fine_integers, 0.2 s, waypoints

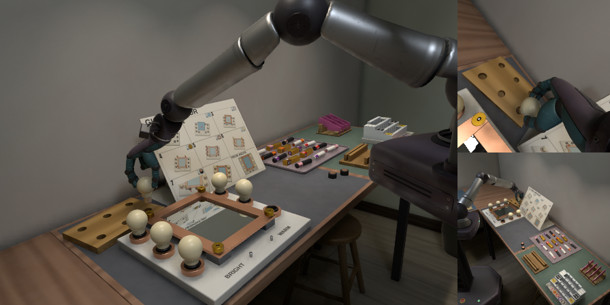R 447 625 103, 0 0 -100, 58 81 0, 39, tips 15 19 124, 24 73 125, 7 74 125, -10 40 59, -21 40 54. Base. Camera -400 588 436, 93 -22 -31, -25 -97 -6
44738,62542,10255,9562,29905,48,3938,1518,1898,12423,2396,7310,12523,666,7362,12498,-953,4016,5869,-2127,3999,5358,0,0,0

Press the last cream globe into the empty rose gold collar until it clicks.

37608,56274,13424,9616,29962,21,2474,1631,3842,11969,2269,6281,12322,639,6317,12196,-959,4096,5705,-2144,4154,5088,-4,25,0
